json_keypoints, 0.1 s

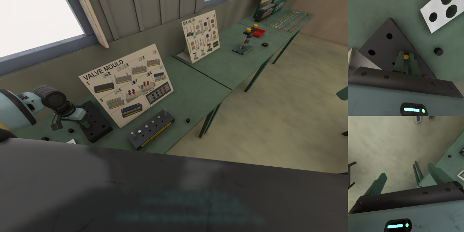R 344 -392 402, 0 0 -100, 0 100 0, 110. L 376 498 51, -1 0 -100, 0 100 0, 12. Base. Head 6 55. Camera 128 8 574, 56 6 -82, 11 -99 0
{"right": {"points": [343.6, -391.7, 521.7, 344.0, -456.8, 401.8, 344.0, -326.8, 401.7]}, "left": {"points": [376.6, 497.8, 171.1, 375.7, 514.3, 51.1, 375.7, 481.8, 51.0]}, "base": [0.0, 0.0, 0.000], "head": [0.111, 0.968]}

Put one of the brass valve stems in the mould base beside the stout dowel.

{"right": {"points": [343.8, -391.8, 522.0, 344.2, -456.8, 402.0, 344.2, -326.8, 402.0]}, "left": {"points": [376.5, 497.9, 180.1, 375.7, 508.2, 60.1, 375.7, 487.9, 60.0]}}
